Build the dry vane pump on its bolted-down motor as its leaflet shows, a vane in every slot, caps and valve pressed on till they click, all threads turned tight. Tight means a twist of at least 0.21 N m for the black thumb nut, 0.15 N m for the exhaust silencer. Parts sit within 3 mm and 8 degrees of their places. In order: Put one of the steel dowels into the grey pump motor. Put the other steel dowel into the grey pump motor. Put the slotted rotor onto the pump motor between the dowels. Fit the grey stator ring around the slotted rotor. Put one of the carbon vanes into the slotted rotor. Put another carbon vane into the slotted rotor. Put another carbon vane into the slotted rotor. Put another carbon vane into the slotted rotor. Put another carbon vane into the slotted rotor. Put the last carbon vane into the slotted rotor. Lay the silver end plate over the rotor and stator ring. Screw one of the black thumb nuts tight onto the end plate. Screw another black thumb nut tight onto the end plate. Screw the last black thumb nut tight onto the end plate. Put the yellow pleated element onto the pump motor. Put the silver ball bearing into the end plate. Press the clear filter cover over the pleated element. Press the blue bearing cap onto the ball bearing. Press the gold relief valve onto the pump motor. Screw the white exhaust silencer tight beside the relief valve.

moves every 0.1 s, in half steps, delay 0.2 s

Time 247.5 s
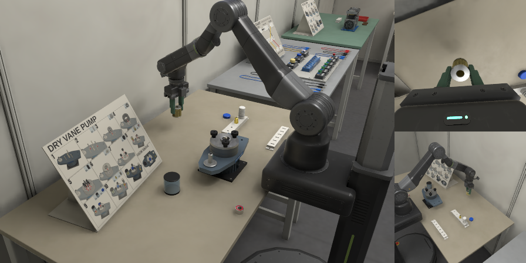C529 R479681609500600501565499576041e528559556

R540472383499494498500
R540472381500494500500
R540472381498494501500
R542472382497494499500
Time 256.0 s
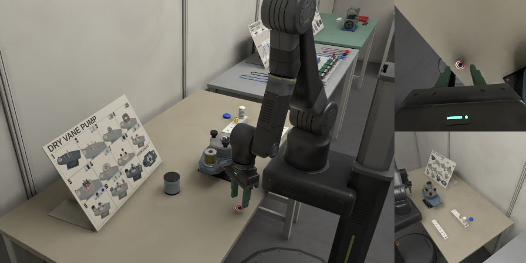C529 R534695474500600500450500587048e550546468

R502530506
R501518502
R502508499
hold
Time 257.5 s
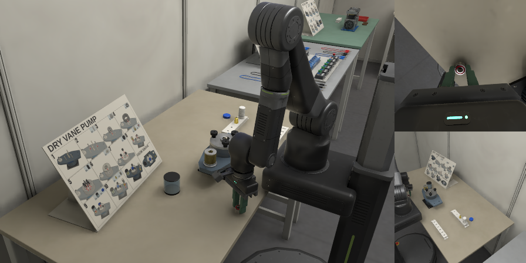C529 R534702475501600500450500587026e544552462

R500422513
R498400524
R496394544
R494402561500496500500
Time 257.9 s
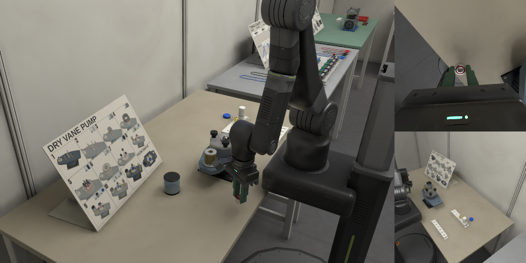C529 R534686478500600500450500587026e558538478

R491418579500482500500
R488434595503468501500
R486452606503466501500
R486468613502468499500
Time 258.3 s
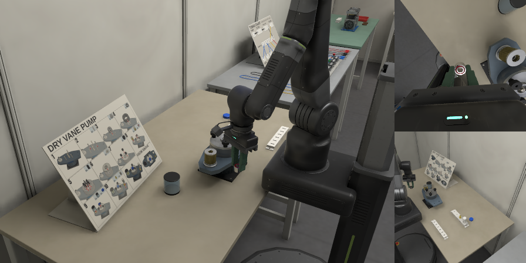C529 R532667494500600499439501579026e576527502

R484476615502468499500
R486482615503470501500
R488488608503468501500
R489496597504468501500
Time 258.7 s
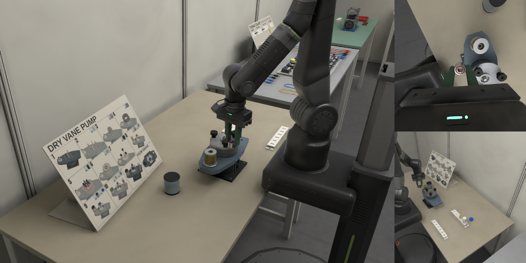C529 R529662516500600499424501565026e580526510

R489510580504480499500
R491524560502492499500
R495530535
R499530515
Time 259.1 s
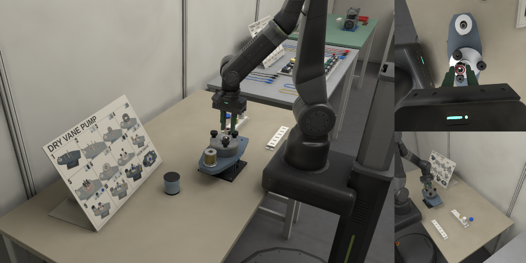C529 R527663536500600499413501550026e573527515

R501518504
R500506500
hold
hold
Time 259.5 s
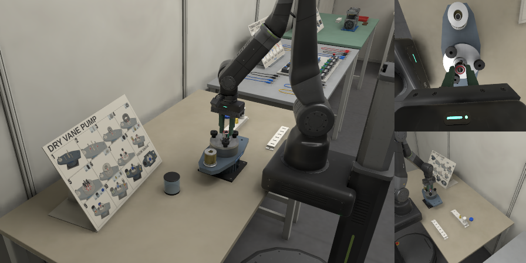C529 R526667538500600500413500550026e568528517

hold
R502502499
R502506499
R501508502
R501510502
R502510499
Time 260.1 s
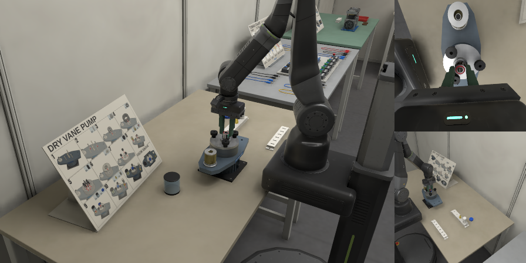C529 R527668538500600500413500550026e567529517

R501512502
R503512501
R503510501
R503508501
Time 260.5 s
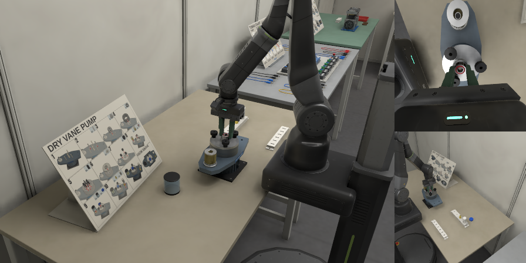C529 R526670538500600500413500550026e563530517

hold
hold
R501500502
hold
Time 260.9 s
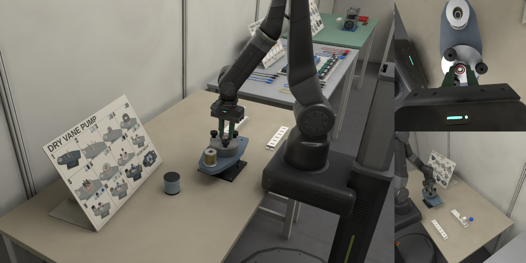C529 R526672538500600500413500550026e562530517

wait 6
R500500500500500500510
hold
hold
hold
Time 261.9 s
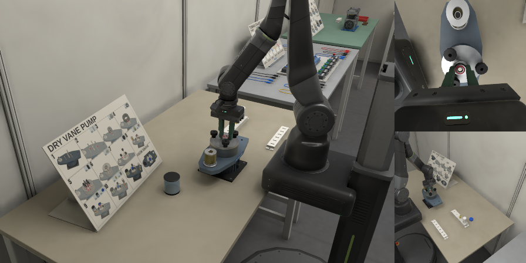C529 R526672538500600500413500550036e562530517

R502496499
R500476500
R492456494502502499500
R464456470502514499500
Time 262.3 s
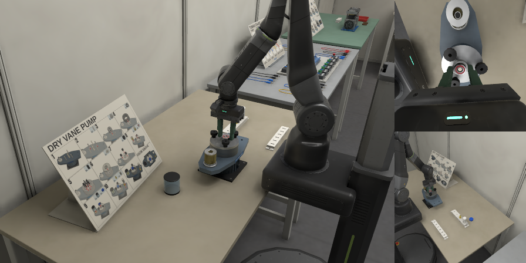C529 R526671538500600500413500550036e562530517

R433470447500530500540
R414496434498552501540
R408520430498568501540
R405534427500570500540
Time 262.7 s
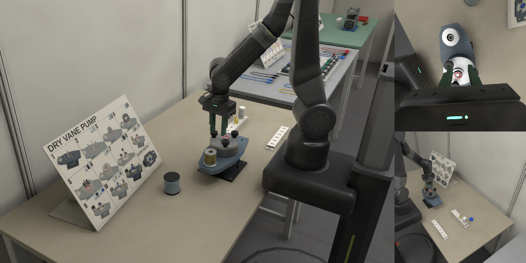C529 R513663528500600500427500569036e565529513

R405540425498564501540
R405540425499560503522
R408540430499560503500
R426536443498552501500
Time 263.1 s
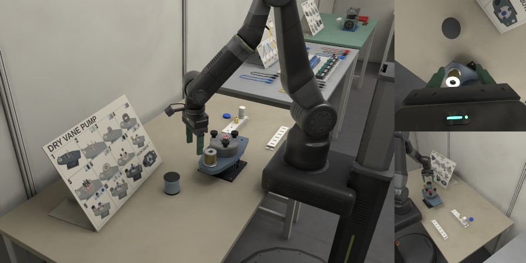C529 R492671511501600501469500595077e545537504

R446532459498540501500
R468530475499524503500
R482528485
R494516494
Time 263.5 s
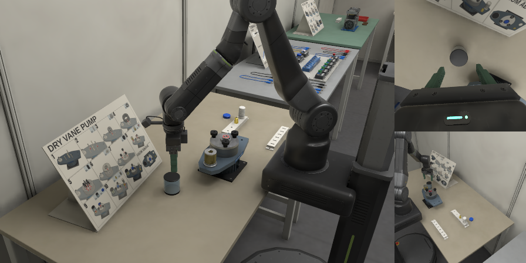C529 R479679501500600500500500600077e533545498

hold
hold
hold
hold
